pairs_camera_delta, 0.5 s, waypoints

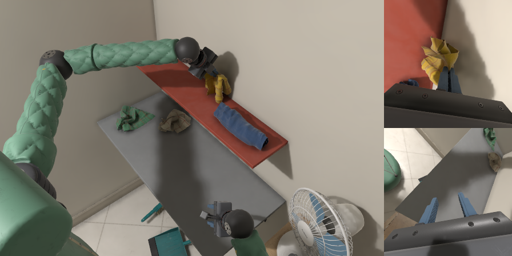R 70 318 1088, -35 13 93, 2 -99 15, 49. L 91 -223 1203, 51 23 83, 60 -79 -15, 3. Base. Camera 1164, 0 -69 -72

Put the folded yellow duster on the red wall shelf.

R: position x=+0 y=+0 z=+0 | L: position x=-50 y=+74 z=+19 rotation rx=+7.8 ry=+7.2 rz=-6.8 grip=-3 | base forward=+0 left=+0 turn_left=+0.0
